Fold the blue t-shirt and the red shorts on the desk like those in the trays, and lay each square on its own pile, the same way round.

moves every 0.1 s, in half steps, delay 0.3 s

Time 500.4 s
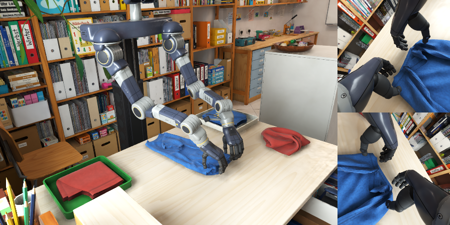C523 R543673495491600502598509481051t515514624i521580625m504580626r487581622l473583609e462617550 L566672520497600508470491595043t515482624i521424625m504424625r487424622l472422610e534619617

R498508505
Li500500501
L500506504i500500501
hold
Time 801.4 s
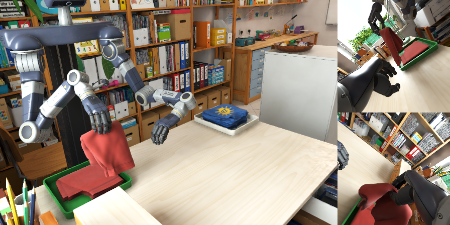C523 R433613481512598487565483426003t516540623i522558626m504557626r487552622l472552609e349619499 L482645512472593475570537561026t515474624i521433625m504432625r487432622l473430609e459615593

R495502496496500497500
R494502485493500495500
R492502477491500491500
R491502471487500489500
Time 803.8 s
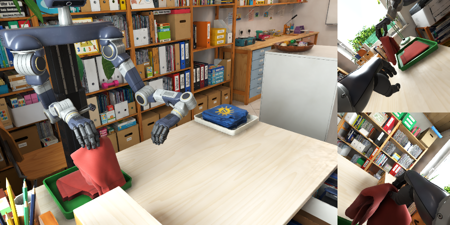C523 R426619462541579454552439441002t516540623i521559626m504557626r487551622l472551609e344623562 L482645512472593475570537561026t515474624i521433625m504432625r487432622l473430609e460615592

hold
R491502505
hold
R492502506
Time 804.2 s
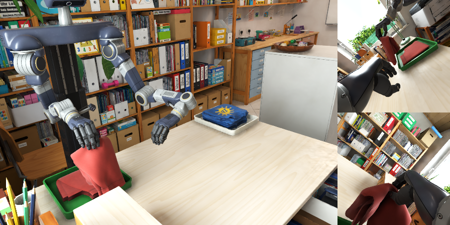C523 R426619462541579454552439440002t516540623i521559626m504557626r487551622l472551609e344623561 L482645512472593475570537561026t515474624i521433625m504432625r487432622l473430609e460615592

hold
hold
hold
hold
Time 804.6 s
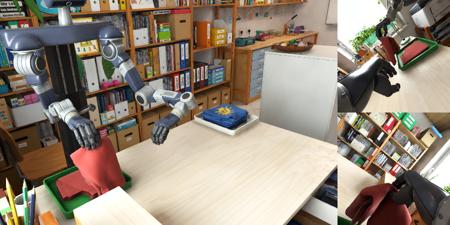C523 R426619462541579454552439440002t516540623i521559626m504557626r487551622l472551609e344623561 L482645512472593475570537561026t515474624i521433625m504432625r487432622l473430609e460615592

hold
hold
hold
hold
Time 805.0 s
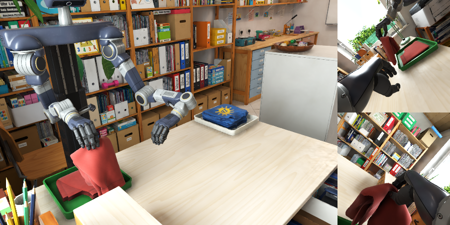C523 R426619462541579454552439440002t516540623i521559626m504557626r487551622l472551609e344623562 L482645512472593475570537561026t515474624i521433625m504432625r487432622l473430609e460615592

hold
hold
hold
hold
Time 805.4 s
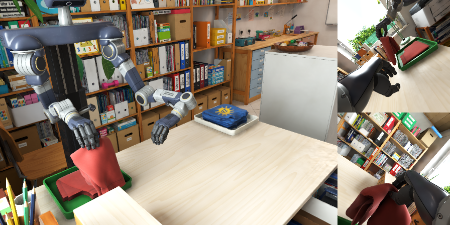C523 R426619462541579454552439440002t516540623i521559626m504557626r487551622l472551609e344623561 L482645512472593475570537561026t515474624i521433625m504432625r487432622l473430609e460615592

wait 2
R492506506499500498500
R492512506
R494516506
R492520506498500496500
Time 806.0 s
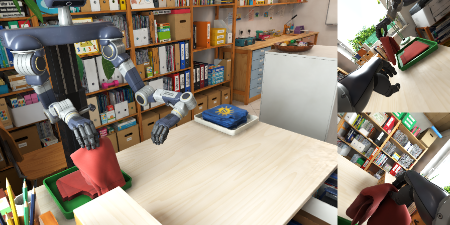C523 R426619462541579454552439440002t516540623i521559626m504557626r487551622l472551609e344623561 L482645512472593475570537561026t515474624i521433625m504432625r487432622l473430609e460615592

R490526507
R491532509498500496500
R489534508498500496500
R487534509498498496500
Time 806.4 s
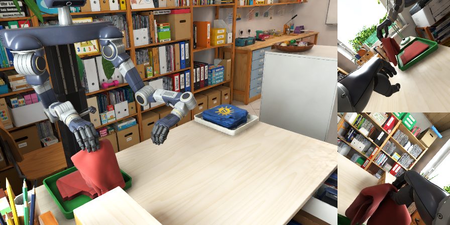C523 R426622462541578453551438441002t516541623i521559626m504557626r487551622l472551609e344622564 L482645512472593475570537561026t515474624i521433625m504432625r487432622l473430609e460615592

R488534511498498496500
R488532511498500496500
R484532513496500497500
R483532514496500497500
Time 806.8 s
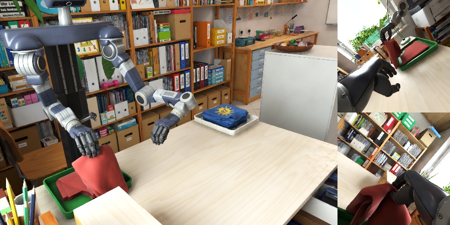C523 R425629463542577452551436442002t516541623i521559626m504557626r487551622l472551609e341621566 L482645512472593475570538561026t515474624i521433625m504432625r487432622l473430609e460615592

R482532517498500496500
R482532517
R483530518499500498500
R481530519498500496500
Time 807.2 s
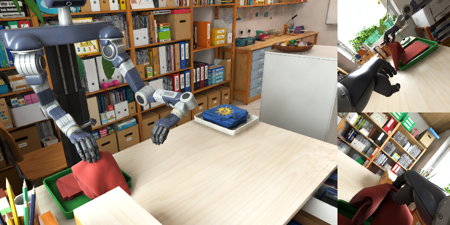C523 R423635465543576451550435443002t516541623i521559626m504557626r487551622l472551609e336620568 L482645512472593475570538561026t515474624i521433625m504432625r487432622l473430609e460615592

R481528519
R480528518499500498500
R478526519497500499500
R480526522
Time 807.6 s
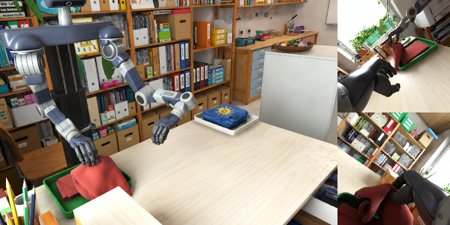C523 R420642468544574450549433444002t516541623i521559626m504557626r487551622l472551609e330618569 L482645512472593475570538561026t515474624i521433625m504432625r487432622l473430609e460615592

R480526522499500498500
R477524521
R478524523499500498500
R478522523
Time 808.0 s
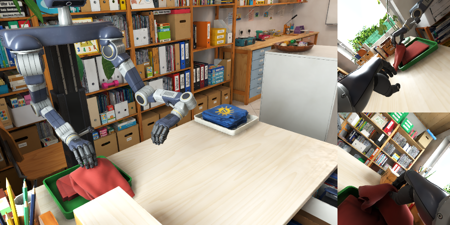C523 R417647472545573449548432445002t516541623i521559626m504557626r487551622l472551609e324617570 L482645512472593475570537561026t515474624i521433625m504432625r487432622l473430609e460615592

R478522523499500498500
R480522522
R480522522499500498500
R479518520
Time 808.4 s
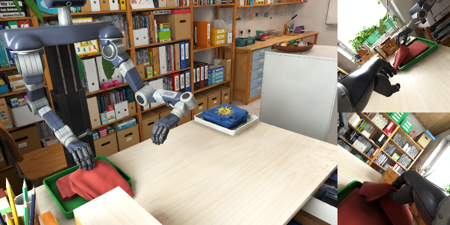C523 R413652477546572448548431446002t516541623i521559626m504557626r487551622l472551609e319614571 L482645512472593475570537561026t515474624i521433625m504432625r487432622l473430609e460615592

R481518519499500498500
R483514516
R488510511
R491508509
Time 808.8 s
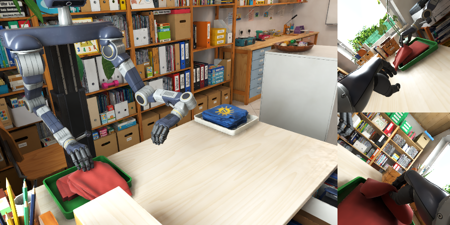C523 R409656481547571448547430446002t516541623i521559626m504557626r487551623l472551609e315612572 L482645512472593475570537561026t515474624i521433625m504432625r487432622l473430609e460615592

R495506507
R496504505
hold
hold
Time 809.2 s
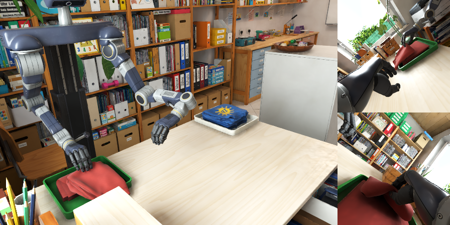C523 R407658483547571448547430447002t516541623i521559626m504557626r487551623l472551609e313611573 L482645512472593475570537561026t515474624i521433625m504432625r487432622l473430609e460615592

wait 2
R496504505497500499500
R492510506
R488516511499500498500
R487518514
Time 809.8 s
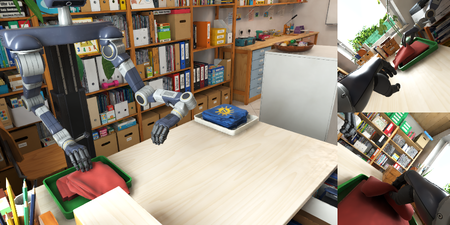C523 R407658483547571447547430447002t516541623i521559626m504557626r487551623l472551609e313611573 L482645512472593475570537561026t515474624i521433625m504432625r487432622l473430609e460615592

R486520517498500496500
R484520517
R485520519497500499500
R485518519496500497500
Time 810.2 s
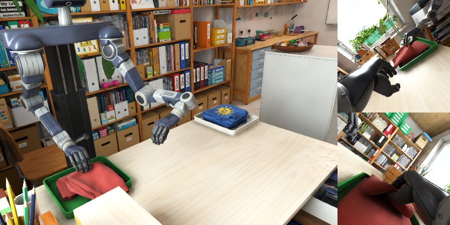C523 R405661485547570447546429447002t516541623i521559626m504557626r487551623l472551609e312610572 L482645512472593475570537561026t515474624i521433625m504432625r487432622l473430609e460615592

R484516520
R482516521496500497500
R482514521
R482514521498502496500
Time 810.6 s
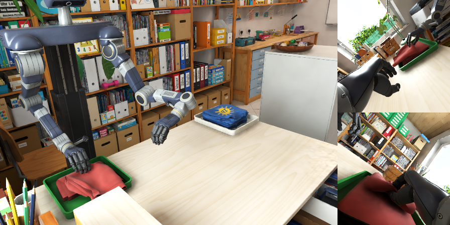C523 R402665489549568445545426449002t516541623i521559626m504557626r487551623l472551609e310609572 L482645512472593475570537561026t515474624i521433625m504432625r487432622l473430609e460615592

R482510521
R480508522497500499500
R480506522
R482506521499500498500
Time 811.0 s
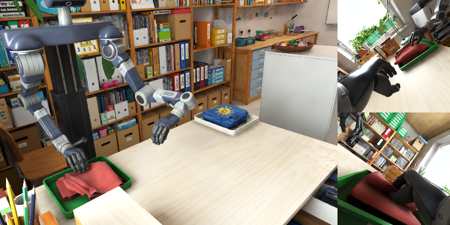C523 R399667493550565443543424450002t516540623i521559626m504557626r487551623l472551609e309608573 L482645512472593475570537561026t515474624i521433625m504432625r487432622l473430609e460615592

R486506517
R489504513
hold
hold
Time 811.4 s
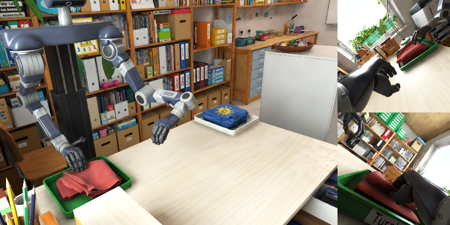C523 R395668497551564443542423452002t516540623i521559626m504557626r487552623l472551609e307606574 L482645512472593475570537561026t515474624i521433625m504432625r487432622l473430609e460615592

hold
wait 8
R497498504500498500500
R500492504500496500500
R501488506500492500500
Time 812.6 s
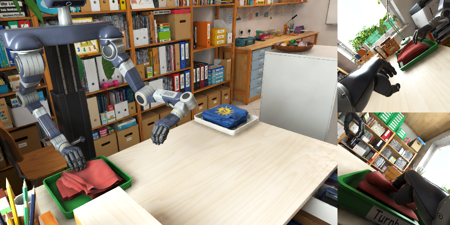C523 R395668498551564443542423452002t516540623i521559626m504557626r487552623l472551609e307605575 L482645512472593475570537561026t515474624i521433625m504432625r487432622l473430609e460615592

R500484509500490500500
R502486512499490498500
R503490514499490498500
R503496514500492500500
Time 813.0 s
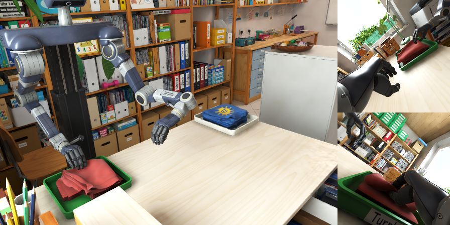C523 R395665499553565445545424453002t516541623i521559626m504557626r487551622l472551609e305604574 L482645512472593475570537561026t515474624i521433625m504432625r487432622l473430609e460615592

R502502517500492500500
R503508519500492500500
R503512519500492500500
R501512515
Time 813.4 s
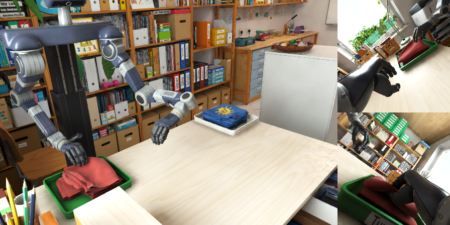C523 R396663502557565449548424456002t516541623i520559626m504557626r487551622l472551609e301603573 L482645512472593475570537561026t515474624i521433625m504432625r487432622l473430609e460615592

R496512509
R490514503499504498500
R488516499500508500500m501489495
R489512497500508500500
